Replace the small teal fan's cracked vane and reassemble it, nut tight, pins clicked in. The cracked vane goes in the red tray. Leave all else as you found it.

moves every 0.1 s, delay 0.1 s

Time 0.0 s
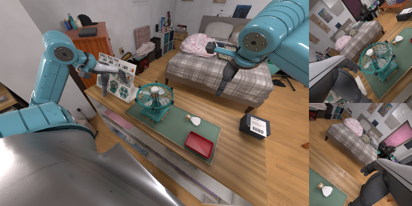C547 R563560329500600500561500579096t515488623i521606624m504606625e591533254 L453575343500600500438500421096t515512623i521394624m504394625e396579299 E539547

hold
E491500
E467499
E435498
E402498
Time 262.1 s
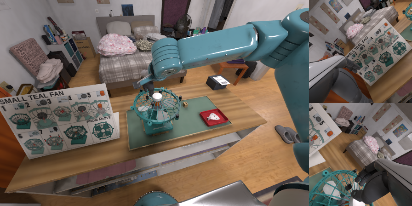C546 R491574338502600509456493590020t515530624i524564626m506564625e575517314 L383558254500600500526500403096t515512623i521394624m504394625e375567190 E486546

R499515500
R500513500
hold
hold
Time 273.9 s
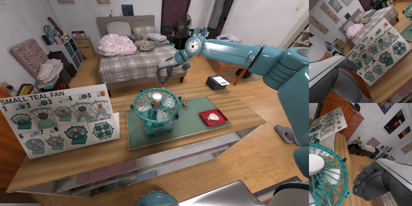C546 R510580370492600504411491545004t515537624i524555626m506557625e590534312 L383559255500600500526500403096t515512623i521394624m504394625e375567190 E486546

R500510500
R500503500
hold
hold
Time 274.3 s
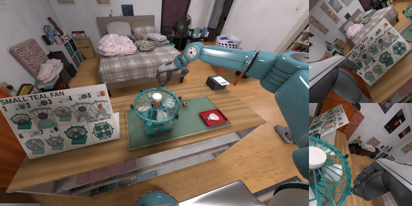C546 R510585370492600504411491546004t515537624i524555626m506557625e590536312 L383558255500600500526500403096t515512623i521394624m504394625e375567190 E486546

R500501499
R501503499
R501504499
R500504499
R500504500
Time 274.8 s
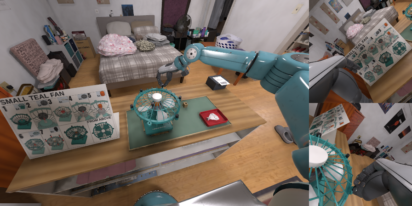C546 R510586370492600504411491545004t515537624i524555626m506557625e590537312 L383558255500600500526500403096t515512623i521394624m504394625e375567190 E486546

R500504500
R500503500
hold
R500502500
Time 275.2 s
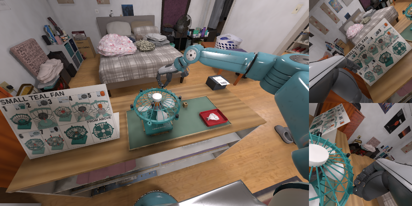C546 R510587370492600504411491546004t515537624i524555625m506557625e590537312 L383558255500600500526500403096t515512623i521394624m504394625e375567190 E486546

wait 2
R500502500
R500503500
R500505500
R500506500t501515494i499493497
R500506500
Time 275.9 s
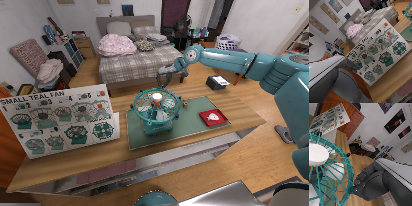C546 R510588370492600504411491546004t515537624i524555625m506557625e590538312 L383558255500600500526500403096t515512623i521394624m504394625e375567190 E486546

R500507500
R500508500
R500508500
hold
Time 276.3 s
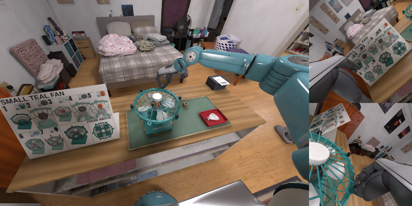C546 R510588370491600505412490546003t515537624i524554625m506557625e590538312 L383558255500600500526500403096t515512623i521394624m504394625e375567190 E486546

hold
R500505499
R500502499
hold
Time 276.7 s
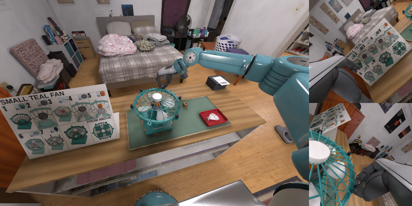C546 R510589370492600504412491546003t515537624i524554625m506557625e590538312 L383558255500600500526500403096t515512623i521394624m504394625e375567190 E486546

R500501500
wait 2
Rt500507498i499497499m500496498
Rt501500500i500499500m500499500
Rt500499500i500501500m500501500
Rt500499500i500502500m500502500
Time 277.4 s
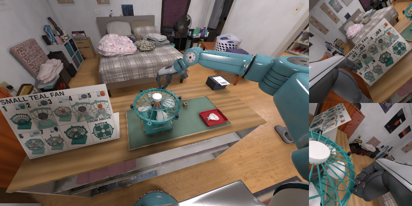C546 R510589370492600504411491546005t515536624i525555625m506558625e590538312 L383558255500600500526500403096t515512623i521394624m504394625e375567190 E486546

Rt500498500i500502500m500502500
Rt500498500i500503500m500503500
Rt500494500i500508500m500506500
Rt500496500i500510500
Ri499510500m500503500
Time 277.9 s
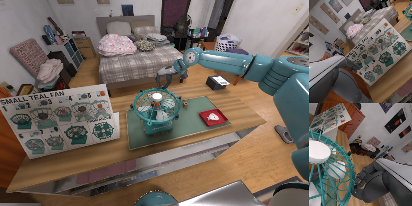C546 R510589370492600504411491546015t514532624i524560625m506563625e590538312 L383558255500600500526500403096t515512623i521394624m504394625e375567190 E486546

Rt501499500i499507500
R500494500i499500500
R500485500i500497501m501499500
R500475500
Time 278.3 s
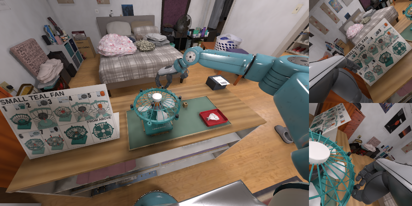C546 R510588370492600504411491545021t515530624i523567625m506565625e590538312 L383558255500600500526500403096t515512623i521394624m504394625e375567190 E486546

R500467500i500498500e500484499
R499469497500499500500e500484499
R497478491500497500500e500488499
R494489482500494499500
